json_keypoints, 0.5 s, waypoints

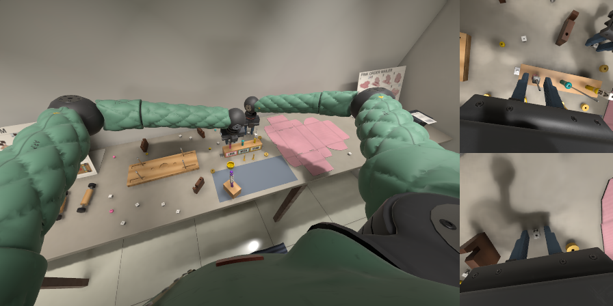R 829 -374 13, 0 0 -100, -21 -98 0, 32. L 700 -208 106, 33 -1 -95, -1 -100 0, 31. Base. Head -17 49. Camera 140 -29 695, 62 -19 -76, -30 -95 0
{"right": {"points": [829.5, -373.9, 132.8, 834.5, -348.8, 12.8, 823.9, -399.2, 12.9]}, "left": {"points": [660.9, -206.9, 219.1, 699.7, -233.4, 105.7, 700.4, -181.9, 105.6]}, "base": [0.0, 0.0, 0.000], "head": [-0.304, 0.852]}

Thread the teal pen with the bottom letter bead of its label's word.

{"right": {"points": [829.9, -374.7, 132.7, 832.6, -360.3, 12.7, 826.5, -389.2, 12.8]}, "left": {"points": [660.5, -206.0, 260.1, 699.3, -232.7, 146.8, 700.1, -181.3, 146.6]}, "head": [-0.303, 0.852]}
